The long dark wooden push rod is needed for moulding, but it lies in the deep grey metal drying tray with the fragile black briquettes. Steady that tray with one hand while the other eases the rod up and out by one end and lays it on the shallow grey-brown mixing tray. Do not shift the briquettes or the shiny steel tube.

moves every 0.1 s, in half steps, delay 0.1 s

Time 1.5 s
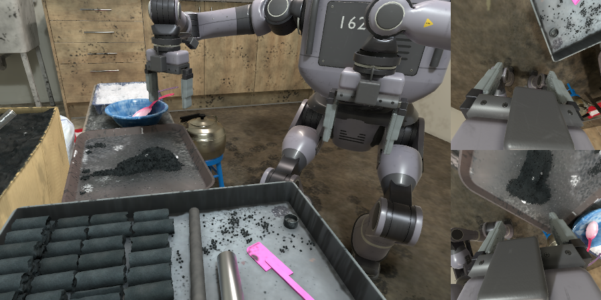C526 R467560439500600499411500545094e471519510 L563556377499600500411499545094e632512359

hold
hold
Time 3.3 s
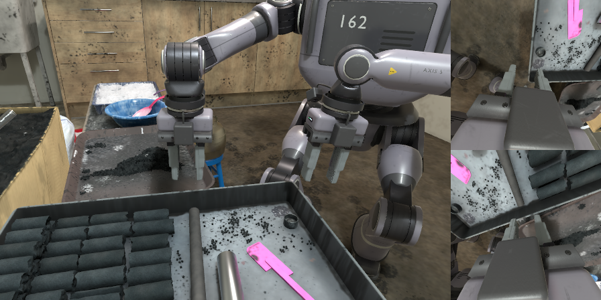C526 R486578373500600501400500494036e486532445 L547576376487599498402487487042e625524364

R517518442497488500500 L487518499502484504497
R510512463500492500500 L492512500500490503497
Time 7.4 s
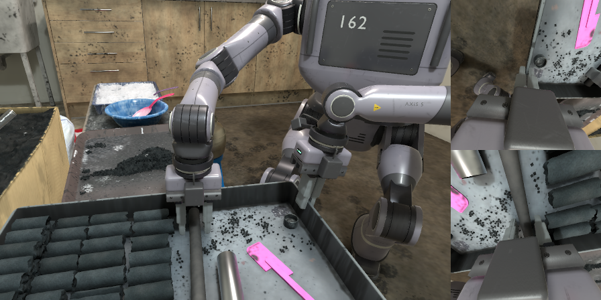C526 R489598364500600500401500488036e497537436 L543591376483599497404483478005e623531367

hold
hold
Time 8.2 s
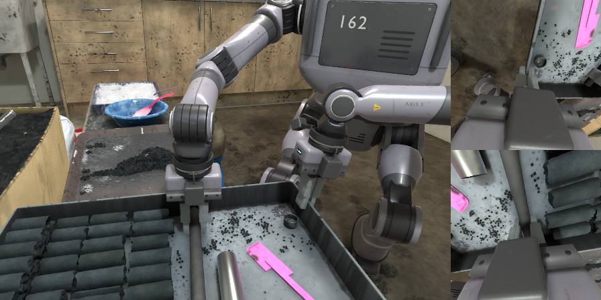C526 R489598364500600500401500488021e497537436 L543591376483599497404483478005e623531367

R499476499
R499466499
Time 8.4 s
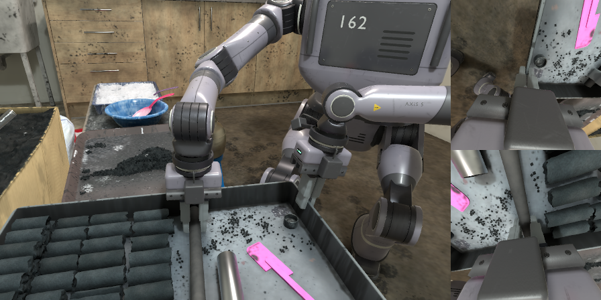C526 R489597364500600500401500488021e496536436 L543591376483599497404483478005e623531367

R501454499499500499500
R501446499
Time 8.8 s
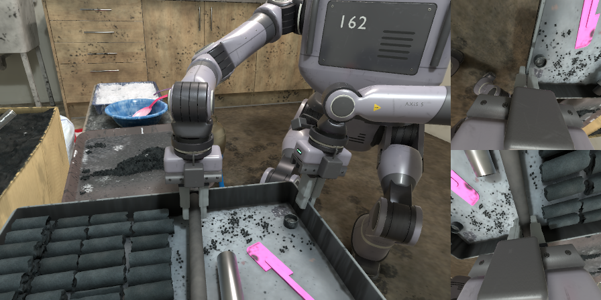C526 R489588364500600500401500488021e494533436 L543591376483599497404483478005e623531367

R500464500
R500474500
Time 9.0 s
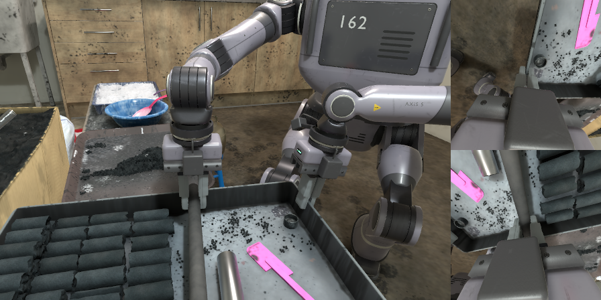C526 R489582364500600500401500488021e493532436 L543591376483599497404483478005e623531367

hold
hold
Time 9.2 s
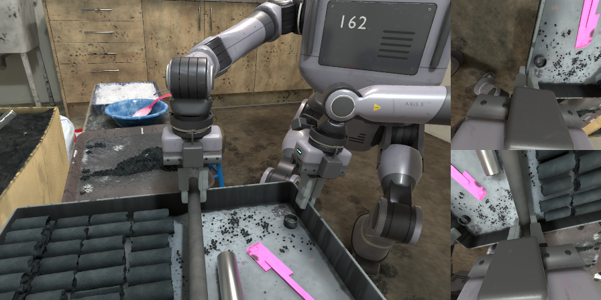C526 R489579364500600500401500488021e493530436 L543591376483599497404483478005e623531367

R500500500
hold
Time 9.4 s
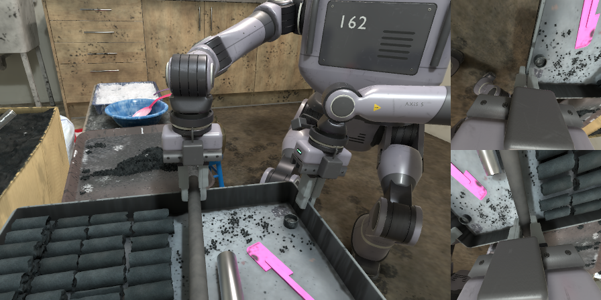C526 R489579364500600500401500488021e493530436 L543591376483599497404483478005e623531367

R499500501
R490500513
R482500530500498500500
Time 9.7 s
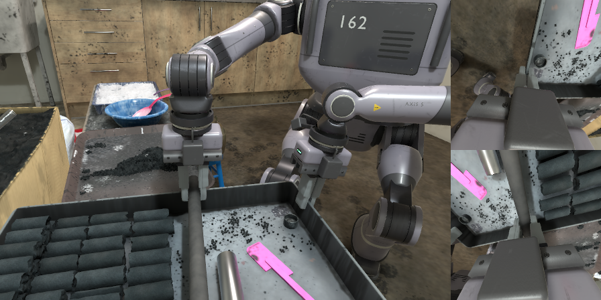C526 R489579365500600500401500488021e493530436 L543591376483599497404483478005e623531367

R469500553499496499500
R460502572499496499500
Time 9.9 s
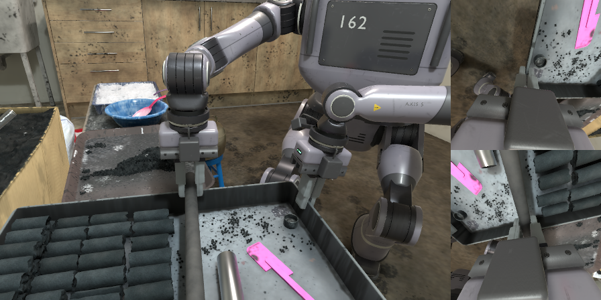C526 R487579369500600500401500487021e490531439 L543591376483599497404483478005e623531367

R451502583500496500500
R449500589500494500500e449502586
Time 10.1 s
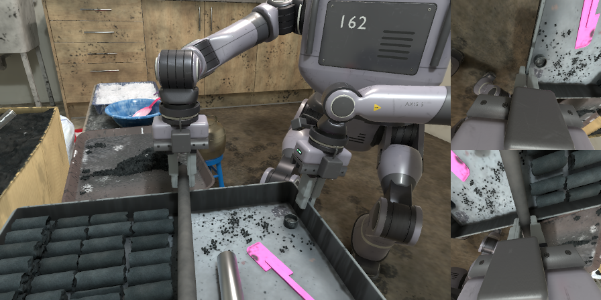C526 R482579377501600499401500485021e485533447 L543591376483599497404483478005e623531367

R446502592500494500500
R448502593500496500500
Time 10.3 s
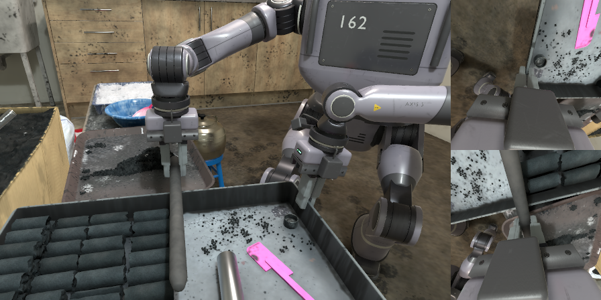C526 R475580390500600499402500482021e477534462 L543591376483599497404483478005e623531367

R449500592500496500500
R447500591500494500500
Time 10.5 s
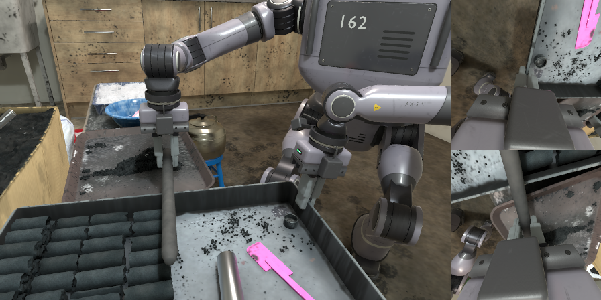C526 R471580397500600499402500481021e475534467 L543591376483599497404483478005e623531367

R447502591500494500500
R449502592500496500500
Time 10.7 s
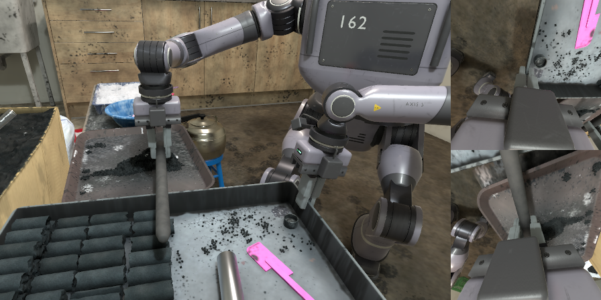C526 R465580407500600499402500479021e472532477 L543591376483599497404483478005e623531367

R447500591500496500500
R447500591501494499500
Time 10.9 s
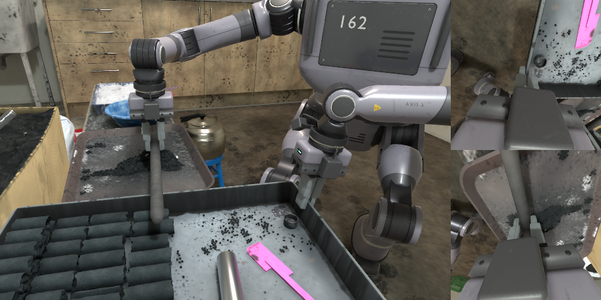C526 R460580417500600499403500477021e470530487 L543591376483599497404483478005e623531367

R447500591500494500500
R446502592500496500500
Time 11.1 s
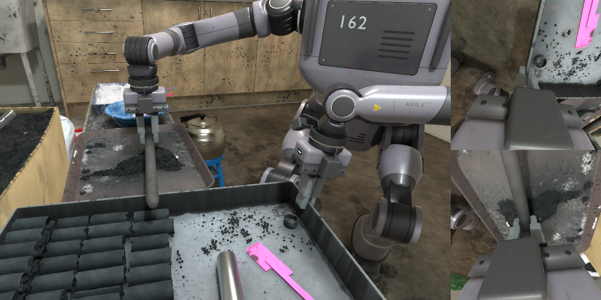C526 R454580427500600500403500475021e470526496 L543591376483599497404483478005e623531367

R446502592500496500500
R448502593500496500500
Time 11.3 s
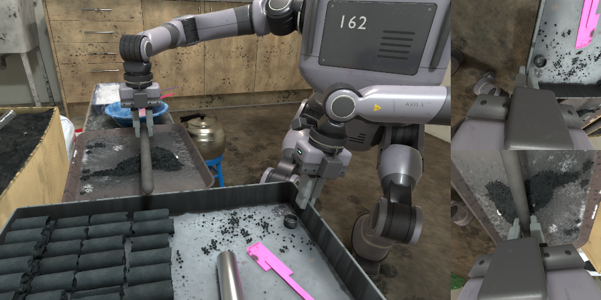C526 R448581437500600500404500473021e470521504 L543591376483599497404483478005e623532367

R447502591500494500500
R450510588
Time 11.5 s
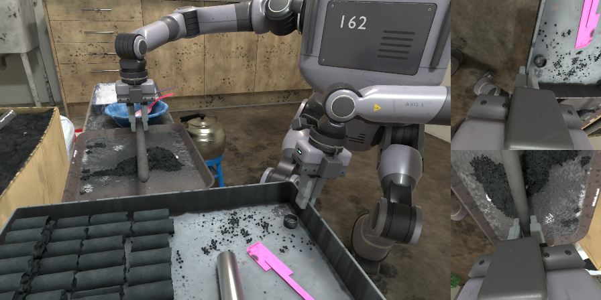C526 R443581447500600500404500472021e471516511 L543591376483599497404483478005e623532367

R461534570501496501500
R472552550501496501500
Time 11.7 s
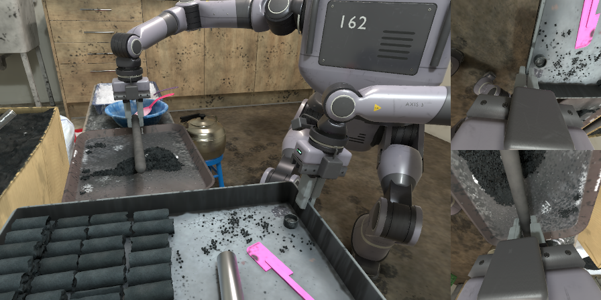C526 R437583456500600500405500470021e472510516 L543591376483599497404483478005e623531367

R484552526500496500500
R495538509
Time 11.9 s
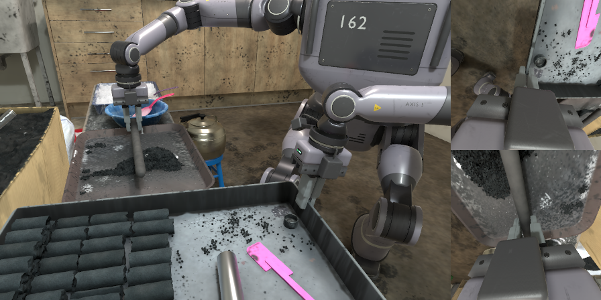C526 R435589461500600501405500468021e473509517 L543591376483599497404483478005e623532367

R501522501
hold
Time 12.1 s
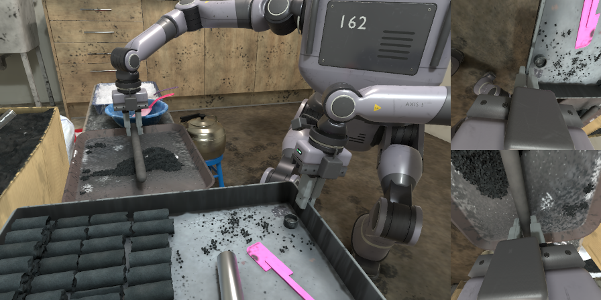C526 R435593461500600500405500468021e473510516 L543591376483599497404483478005e623531367

hold
hold
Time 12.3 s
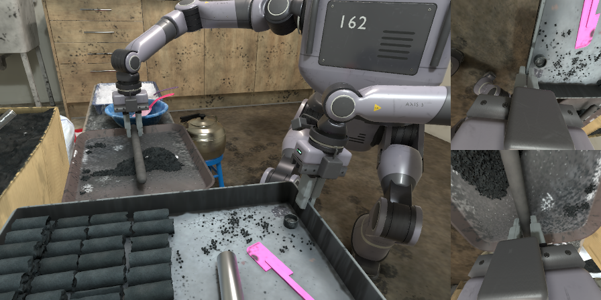C526 R435593461500600500405500468021e472511516 L543591376483599497404483478005e623531367

hold
hold
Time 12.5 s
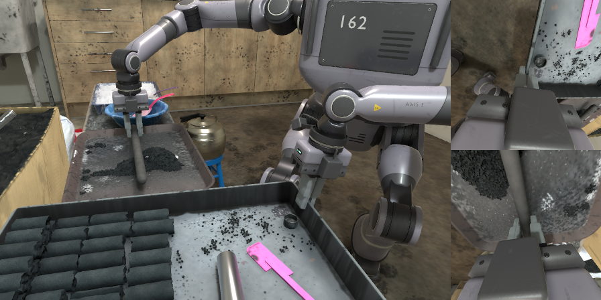C526 R435593461500600500405500468021e472511516 L543591376483599497404483478005e623531367

hold
R499504499
R499508499
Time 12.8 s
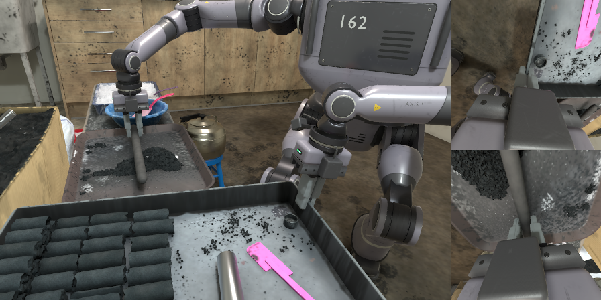C526 R435593461500600500405500468021e472511516 L543591376483599497404483478005e623531367

R500512500
R501512501
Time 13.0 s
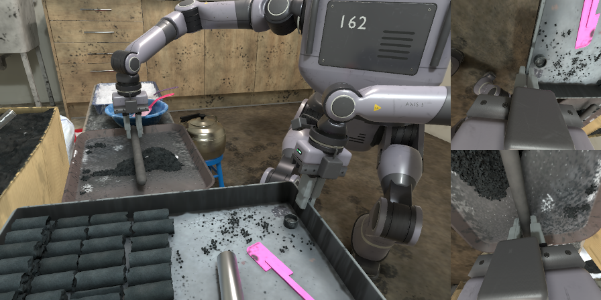C526 R435594461500600500405500468021e472511516 L543591376483599497404483478005e623531367

R500512500
R500510500
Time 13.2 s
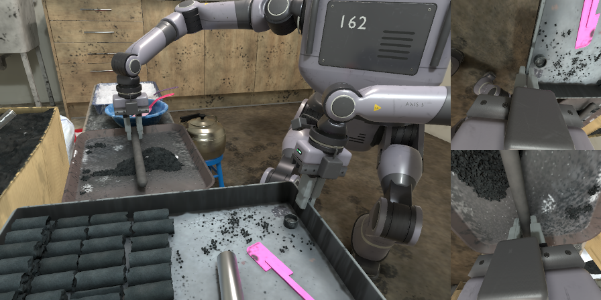C526 R435595461500600500405500468021e472512516 L543591376483599497404483478005e623531367

R500510500
R500512500
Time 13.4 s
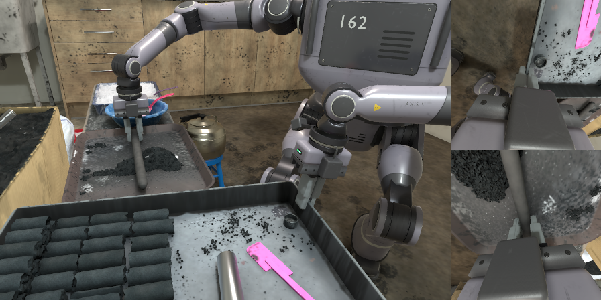C526 R435597461500600500405500468021e472513515 L543591376483599497404483478005e623531367

R500512500
R500510500
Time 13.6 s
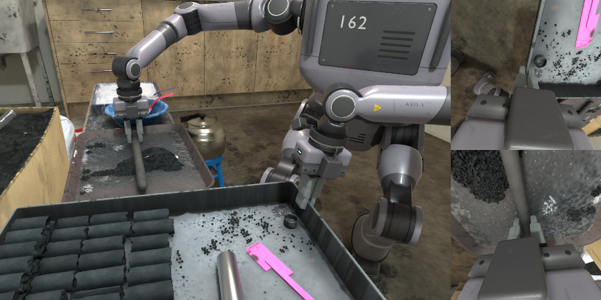C526 R435598461500600500405500468021e472513515 L543591376483599497404483478005e623531367

R500508500
R501510501
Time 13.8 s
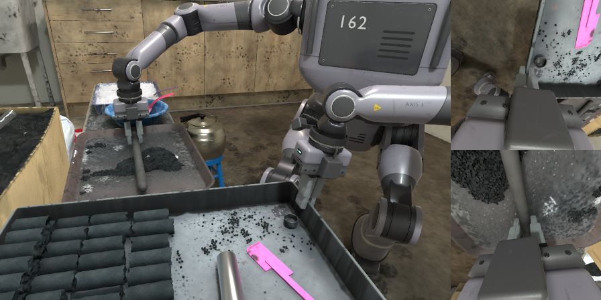C526 R435599461500600499405500468021e472514515 L543591376483599497404483478005e623531367

R500500500500500500500 L500500500500500500500
hold
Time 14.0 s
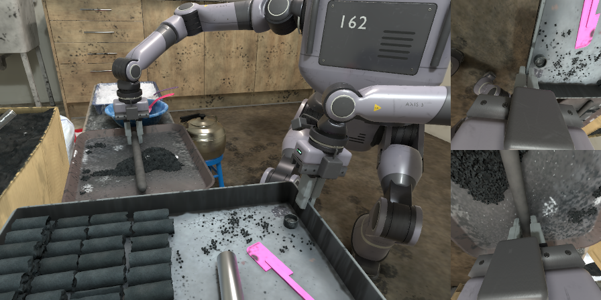C526 R435599461500600499405500468021e472514515 L543591376483599497404483478005e623531367

hold
hold
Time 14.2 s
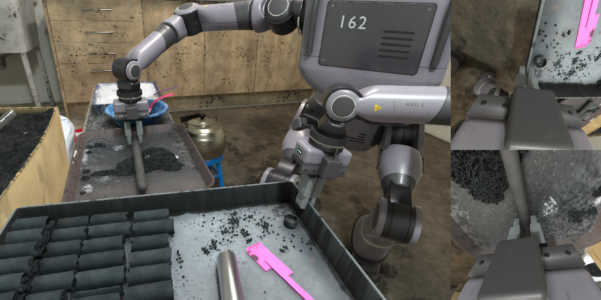C526 R435599461500600499405500468021e472514515 L543591376483598497404483478005e624532367

hold
hold
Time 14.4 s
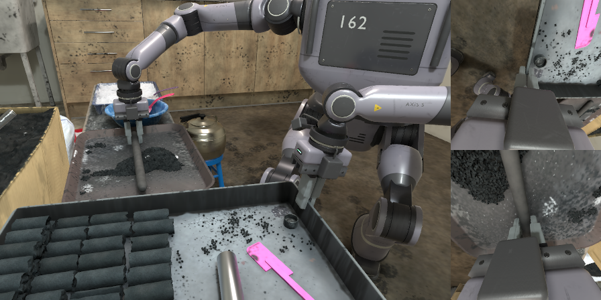C526 R435599461500600499405500468021e472514515 L543591376483598497404483478005e624532367

hold
hold
